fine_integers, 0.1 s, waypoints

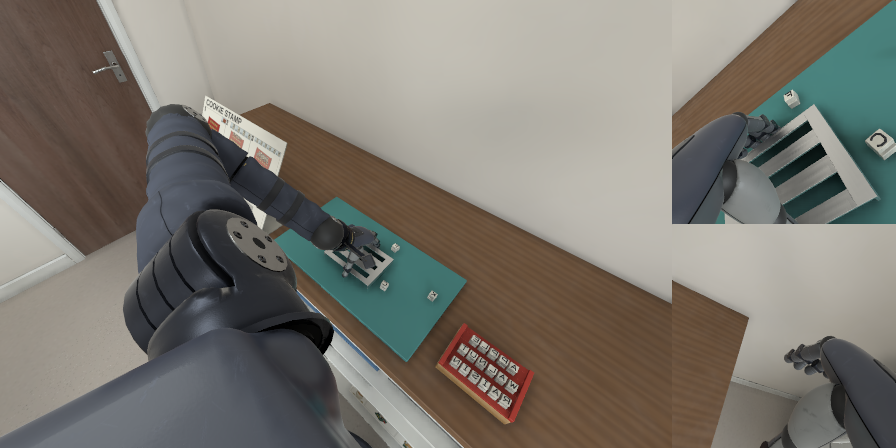R 485 -199 471, 0 0 -100, 100 0 0, 96, tips 15 -12 123, 21 106 124, 4 106 125, -13 107 122, -28 104 102. L 386 419 21, 4 1 -100, -97 -26 -4, 96, tips 15 18 121, 21 -111 122, 4 -107 125, -13 -108 121, -27 -99 105. Base. Head 59 47. Camera 91 68 651, 35 58 -73, 85 -52 0
48534,-19927,47059,-22227,-22196,4,9600,1494,-1205,12306,2111,10566,12424,395,10633,12532,-1254,10669,12163,-2815,10436,10223,38564,41938,2128,-24663,18971,-447,9600,1485,1754,12101,2140,-11077,12156,384,-10694,12469,-1291,-10834,12133,-2724,-9911,10500,0,0,0,10249,8227

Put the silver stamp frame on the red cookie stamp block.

48612,-19841,47064,-22227,-22197,8,9600,1492,-1200,12307,2112,10562,12425,393,10631,12533,-1256,10666,12164,-2816,10434,10224,38635,42031,2216,-24734,18787,-377,9600,1487,561,12545,2141,-10743,12287,395,-10505,12560,-1276,-10468,12235,-2799,-10252,10286,1,3,13,10086,8198
